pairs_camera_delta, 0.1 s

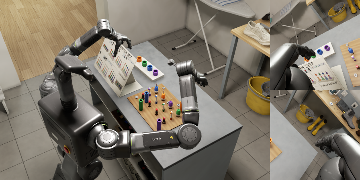R 296 -9 1482, 3 73 68, 72 -49 49, 96, tips 15 -12 123, 21 106 124, 4 106 125, -13 107 122, -28 104 102. L -74 -229 1706, 3 73 68, -72 48 -50, 96, tips 15 12 123, 23 -106 124, 6 -106 125, -10 -40 66, -22 -38 60. Base. Camera 1398, -3 -73 -68

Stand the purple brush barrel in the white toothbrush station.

R: position x=+0 y=+0 z=+0 | L: position x=+0 y=+0 z=+0 thumb thumb_x=+0 thumb_y=+0 thumb_z=+0 index index_x=-1 index_y=+0 index_z=+0 middle middle_x=+0 middle_y=+0 middle_z=+0 ring ring_x=+0 ring_y=+0 ring_z=+0 little little_x=+0 little_y=+0 little_z=+1 | base forward=+7 left=+10 turn_left=-6.9
